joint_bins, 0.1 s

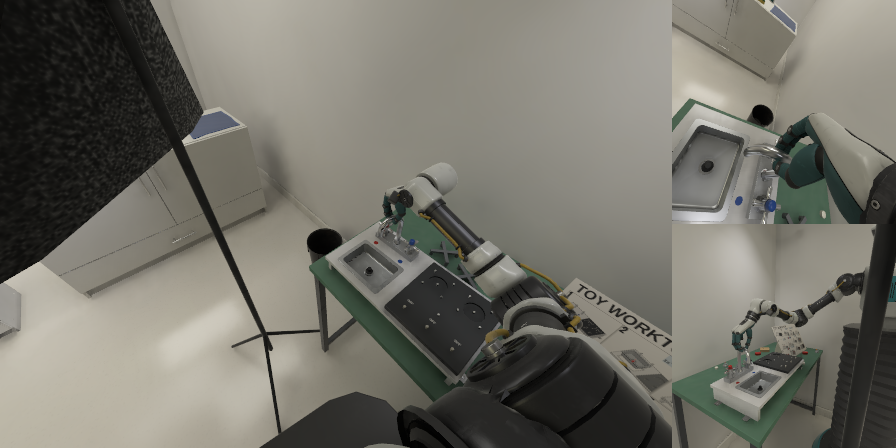R joints 11 51 96 46 -68 9, 488 -494 1021, 0 0 -100, 100 -7 0, 11, tips 16 33 123, 23 59 125, 9 59 125, -10 40 58, -21 40 53. Torso joints 463. Base. Head -30 44. Camera 63 -48 1569, 62 -36 -70, -50 -87 0

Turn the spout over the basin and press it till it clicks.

129 128 130 128 126 129 0 128 128 128 128 128 128 128 128 128 128 128 128 128 128 128 128 128 128 128 128 128
